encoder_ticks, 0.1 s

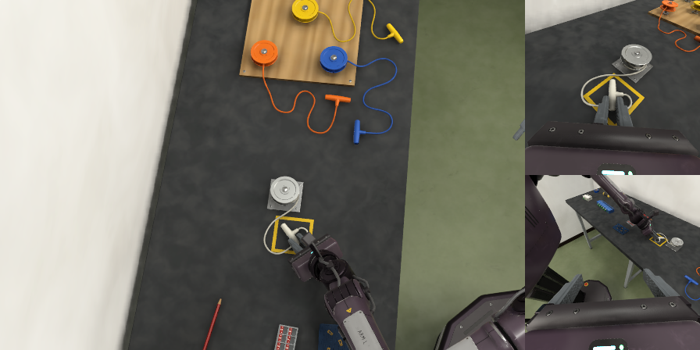R joints 63 69 -44 138 -62 32 -109, 320 -56 317, -11 77 -63, 99 17 2, 110. L joints 30 76 -66 98 -3 -18 -97, 562 394 23, 77 -5 -64, -6 -100 0, 12. Torso joints 786. Camera 53 776 1854, 35 -21 -91, -61 -79 -5
2761,2829,1549,3613,1340,2412,811,110,2384,2910,1296,3158,2014,1842,946,12,786

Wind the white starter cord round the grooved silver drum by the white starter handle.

2761,2829,1549,3612,1339,2412,810,110,2384,2909,1296,3157,2013,1842,946,32,786
